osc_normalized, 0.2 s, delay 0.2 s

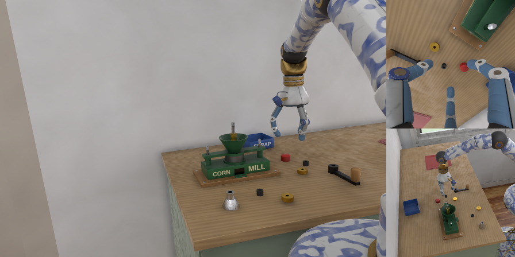R 611 -102 116, 0 0 -100, 100 2 0, 75, tips 0 -47 147, 39 22 147, -39 23 147. Base. Camera -213 364 369, 96 -17 -23, -19 -98 -8

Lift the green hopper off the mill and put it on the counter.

[0.010, 0.273, 0.170, -0.014, 0.011, -0.167, -0.40, 0.000, 0.000, 0.000, 0.000, 0.000, 0.000, 0.000, 0.000, 0.000, 0.000, 0.000, 0.000]
